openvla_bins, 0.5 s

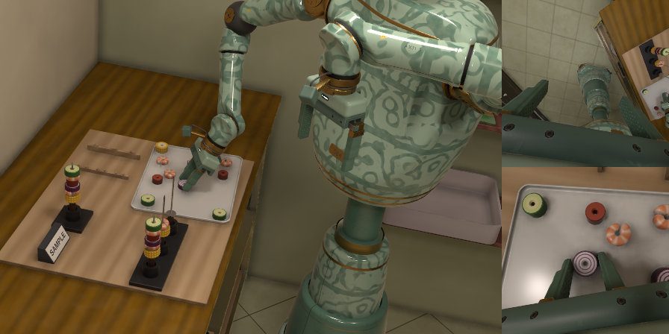R -183 41 2163, -58 74 33, -25 -55 80, 39. L 132 -35 1372, -12 83 54, -58 -50 64, 110. Base. Camera 1254, 12 -83 -54

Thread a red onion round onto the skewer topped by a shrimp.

128 126 126 128 128 128 70 128 128 128 128 128 128 255 128 128 128
